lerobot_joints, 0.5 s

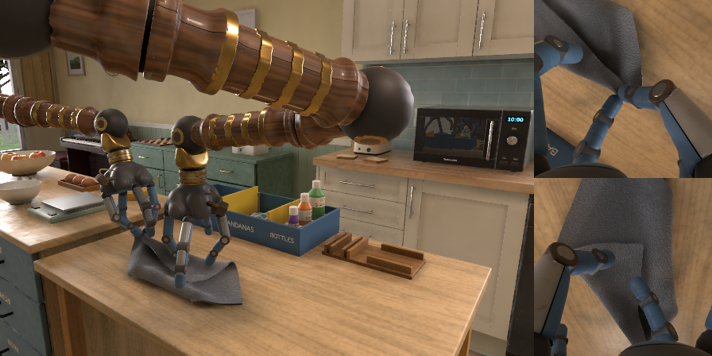R joints 35 77 -109 124 68 -82 -32, 478 -47 60, 0 0 -100, -57 82 0, 35, tips 0 -27 179, 138 0 162, 0 27 179, -139 0 161. L joints 66 76 -111 132 72 -67 54, 472 162 81, 0 -31 -95, -97 23 -8, 1, tips 0 5 176, 75 0 179, -1 -15 178, -139 0 161. Torso joints 413. Base. Camera -70 -678 437, 77 60 -23, 61 -79 0
{"right_j1.pos": 34.8, "right_j2.pos": 76.7, "right_j3.pos": -109.0, "right_j4.pos": 124.2, "right_j5.pos": 68.0, "right_j6.pos": -82.5, "right_j7.pos": -31.7, "right_grip.pos": 18, "right_thumb_x.pos": 0.0, "right_thumb_y.pos": -27.4, "right_thumb_z.pos": 178.7, "right_index_x.pos": 137.7, "right_index_y.pos": -0.1, "right_index_z.pos": 161.8, "right_middle_x.pos": -0.1, "right_middle_y.pos": 27.3, "right_middle_z.pos": 179.1, "right_ring_x.pos": -139.3, "right_ring_y.pos": -0.2, "right_ring_z.pos": 161.1, "left_j1.pos": 66.1, "left_j2.pos": 76.3, "left_j3.pos": -111.1, "left_j4.pos": 132.0, "left_j5.pos": 72.0, "left_j6.pos": -67.2, "left_j7.pos": 54.0, "left_grip.pos": 0, "left_thumb_x.pos": 0.0, "left_thumb_y.pos": 5.3, "left_thumb_z.pos": 175.6, "left_index_x.pos": 74.6, "left_index_y.pos": 0.2, "left_index_z.pos": 178.8, "left_middle_x.pos": -0.8, "left_middle_y.pos": -15.1, "left_middle_z.pos": 177.6, "left_ring_x.pos": -139.0, "left_ring_y.pos": -0.2, "left_ring_z.pos": 161.4, "t1.pos": 412.7, "forward.pos": 0.0, "left.pos": 0.0, "turn_left.pos": 0.0}

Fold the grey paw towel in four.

{"right_j1.pos": 34.0, "right_j2.pos": 75.8, "right_j3.pos": -111.1, "right_j4.pos": 122.5, "right_j5.pos": 66.2, "right_j6.pos": -80.8, "right_j7.pos": -31.7, "right_grip.pos": 18, "right_thumb_x.pos": 0.0, "right_thumb_y.pos": -27.5, "right_thumb_z.pos": 178.7, "right_index_x.pos": 138.2, "right_index_y.pos": -0.1, "right_index_z.pos": 161.7, "right_middle_x.pos": -0.1, "right_middle_y.pos": 26.9, "right_middle_z.pos": 179.1, "right_ring_x.pos": -139.0, "right_ring_y.pos": -0.2, "right_ring_z.pos": 161.6, "left_j1.pos": 66.1, "left_j2.pos": 76.3, "left_j3.pos": -111.0, "left_j4.pos": 132.1, "left_j5.pos": 72.0, "left_j6.pos": -67.2, "left_j7.pos": 54.1, "left_grip.pos": 0, "left_thumb_x.pos": 0.0, "left_thumb_y.pos": -4.8, "left_thumb_z.pos": 168.9, "left_index_x.pos": 74.3, "left_index_y.pos": 0.2, "left_index_z.pos": 179.0, "left_middle_x.pos": 0.2, "left_middle_y.pos": -2.1, "left_middle_z.pos": 170.4, "left_ring_x.pos": -139.1, "left_ring_y.pos": -0.2, "left_ring_z.pos": 161.4, "t1.pos": 411.8, "forward.pos": 0.0, "left.pos": 0.1, "turn_left.pos": 0.0}
